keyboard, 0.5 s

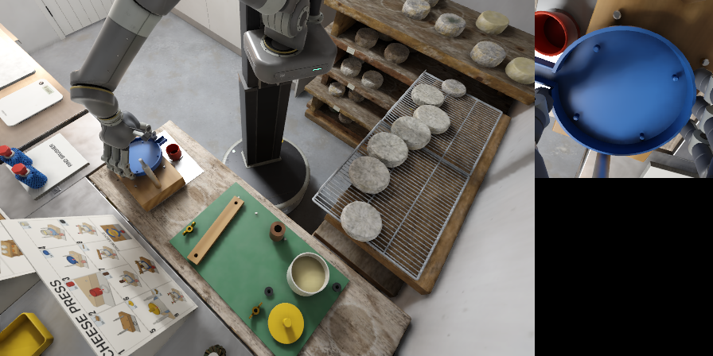R -399 751 493, 1 100 0, -39 0 -92, 141, tips 0 -84 176, 30 75 179, 0 80 178, -30 74 178. Base. Camera 856, 4 88 48, 100 -5 0

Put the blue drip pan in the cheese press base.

> a5 f6 s6 x15
